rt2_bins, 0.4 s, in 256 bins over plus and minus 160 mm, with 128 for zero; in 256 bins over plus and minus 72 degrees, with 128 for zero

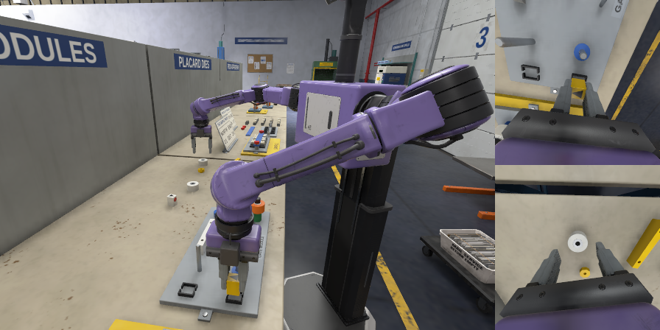R 475 -453 935, 0 0 -100, -97 24 0, 68. L 528 370 916, 1 0 -100, -90 44 -1, 25. Base. Camera 625 744 1307, -29 -89 -35, -95 30 2

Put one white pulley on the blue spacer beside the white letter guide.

0 128 128 103 128 128 128 71 127 129 121 128 128 128 215 128 128 128
